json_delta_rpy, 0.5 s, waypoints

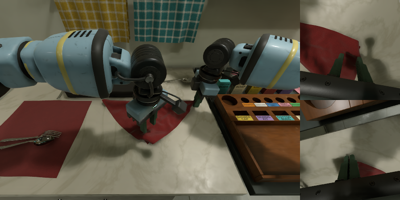R 582 -184 833, -1 7 -100, -100 1 1, 2. L 462 6 860, 0 0 -100, -72 69 1, 32. Base. Head 0 45. Camera 227 0 1206, 71 0 -71, 0 -100 0

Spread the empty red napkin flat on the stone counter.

{"right": {"position": {"x": 0.0, "y": 0.0, "z": -0.2}, "grip": 0.00}, "left": {"position": {"x": -20.4, "y": -40.7, "z": -19.6}, "rotation": {"roll": -0.3, "pitch": -0.1, "yaw": -7.9}}, "base": {"forward": -0.2, "left": 0.0, "turn_left": 0.0}}
